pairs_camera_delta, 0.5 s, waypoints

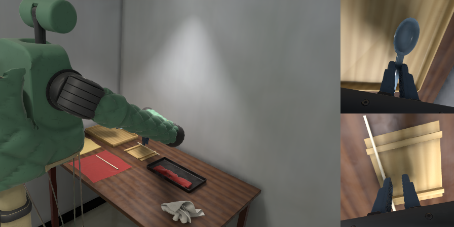R -167 196 1952, -10 93 34, -67 19 -71, 18. L -378 95 2111, 6 87 49, 66 -40 63, 9. Base. Camera 957, 9 -93 -35

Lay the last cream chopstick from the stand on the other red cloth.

R: position x=+21 y=+17 z=+28 rotation rx=+0.3 ry=+0.6 rz=+0.0 | L: position x=+0 y=+0 z=+0 grip=-2 | base forward=+0 left=+0 turn_left=+0.0
